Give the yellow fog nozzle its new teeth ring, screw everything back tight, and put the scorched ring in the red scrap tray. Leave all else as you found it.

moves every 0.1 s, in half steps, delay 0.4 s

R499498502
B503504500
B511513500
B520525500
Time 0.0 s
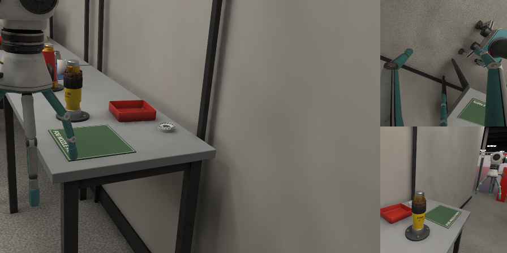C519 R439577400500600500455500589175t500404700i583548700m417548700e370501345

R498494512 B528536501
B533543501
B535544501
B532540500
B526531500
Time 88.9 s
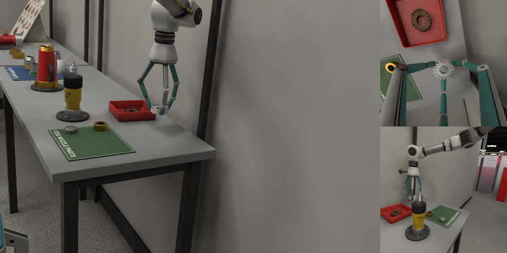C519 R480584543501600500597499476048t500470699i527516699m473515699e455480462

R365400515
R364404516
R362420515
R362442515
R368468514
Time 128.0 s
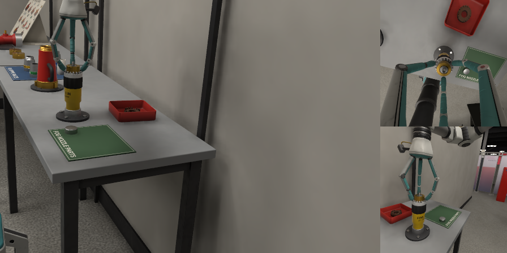C519 R415563550500600500540500408050t500468700i528516699m473516700e454481471

R499498502500428500500t500501500i496498500m505497500
Rt500504498i497498499m505499498
Rt500510497i491494497m511495496
R497498500t500516495i485491495m518492494
Rt500516495i484490494m519491493
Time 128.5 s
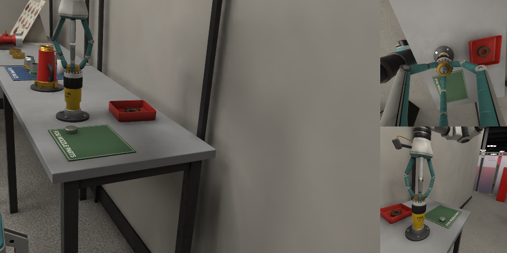C519 R415563550500600500599500489036t500476700i522513700m478512700e456475473

R497498500500506500500t500518494i481488493m522489492
R499498502500532500500t500521493i476485491m526486490
R499496502500564500500t500515496i483489494m519489494
R499496502500588500500
R499496502501598498500t500516495i481490493m519487493
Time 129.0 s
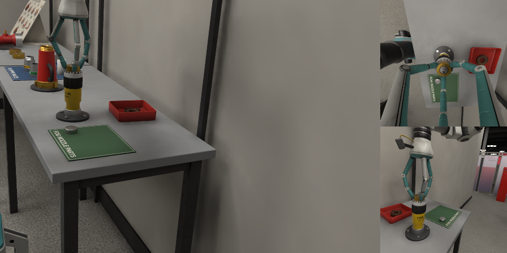C519 R415564550500600500600500496033t500478699i520512699m479511699e456474473

R499498502498600499500t500519494i478489492m522486492
R499498502498600499500t500515496i482491494m518488494
R499498502500600500500t500517495i481490493m519488493
R498496499500600500500t500519494i478488492m522486491
R498496499500600500500t500515496i482490494m518488493
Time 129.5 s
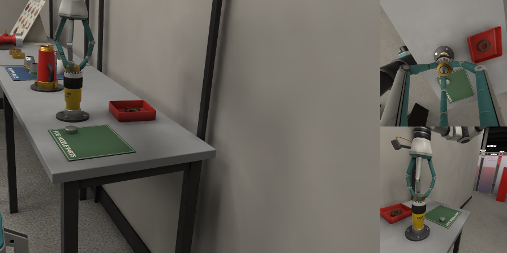C519 R415564550499600500589501455033t500478699i521511699m480512699e455477472

R497496500500600500500t500516495i481490494m519487493
R497496500498602499500t500519494i478489492m522486491
R497496500498602499500t500516496i482491494m518488494
R497496500500600500500t500517495i481490493m519488493
R497496500500600500500t500515496i482491494m518488494e495516491
